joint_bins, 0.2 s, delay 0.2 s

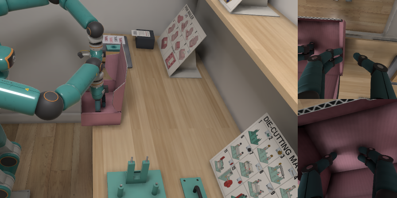R joints 81 27 -67 79 66 -85 -16, 519 -15 840, 14 1 -99, 12 99 3, 52, tips 0 -35 145, 12 35 146, -12 34 146. L joints 93 56 -83 94 92 -74 -29, 507 159 905, 5 -4 -100, -4 100 -4, 26, tips 0 24 145, 12 -20 144, -12 -19 145. Torso joints 471. Base. Camera 470 -1025 1723, 20 76 -62, 98 -15 13

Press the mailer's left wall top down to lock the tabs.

133 131 131 135 131 121 129 125 128 127 129 128 128 128 128 128 128 133 135 132 138 132 122 132 149 128 141 128 128 110 128 128 109 127 128 128 128 128
